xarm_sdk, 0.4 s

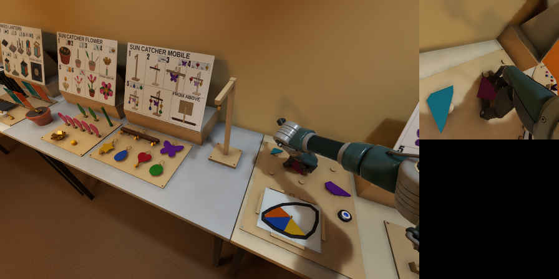R 658 -125 -4, 0 1 -100, 41 -91 -1, 30, tips 16 16 107, 16 78 107, 7 43 75, -10 40 66, -21 39 59. Base. Camera 129 30 573, 65 28 -70, 40 -92 0
arm.set_servo_cartesian([657.7, -124.6, -3.6, -179.3, -0.4, 24.5])
arm.set_gripper_position(266)
arm.move_thumb(16.2, 15.7, 107.0)
arm.move_index(15.9, 78.4, 107.2)
arm.move_middle(6.6, 43.2, 74.7)
arm.move_ring(-9.8, 40.4, 66.0)
arm.move_little(-21.3, 39.2, 59.3)
base.move(0.0, 0.0, 0.0)

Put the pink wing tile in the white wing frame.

arm.set_servo_cartesian([658.2, -124.2, -6.2, -179.2, -0.3, 24.5])
arm.set_gripper_position(204)
arm.move_thumb(17.0, 20.7, 105.9)
arm.move_index(16.9, 73.4, 107.1)
arm.move_middle(6.5, 43.2, 74.7)
arm.move_ring(-9.9, 40.7, 65.8)
arm.move_little(-21.1, 39.2, 59.4)
base.move(0.1, 0.0, 0.0)
